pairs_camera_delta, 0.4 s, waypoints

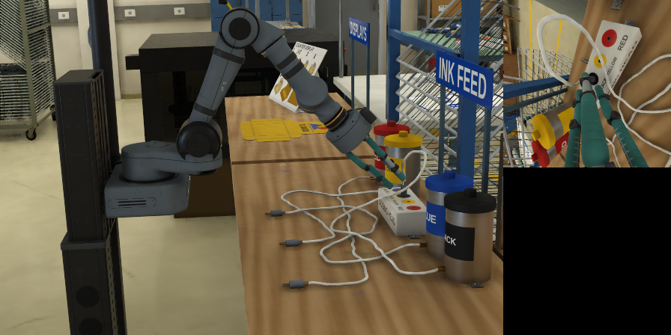R 356 24 1928, 71 67 21, -30 56 -77, 33. Base. Camera 636, -3 -97 -25

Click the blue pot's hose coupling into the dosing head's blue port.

position x=-91 y=-30 z=+6 rotation rx=-1.5 ry=-6.0 rz=+22.6 | base forward=+0 left=+0 turn_left=+0.0
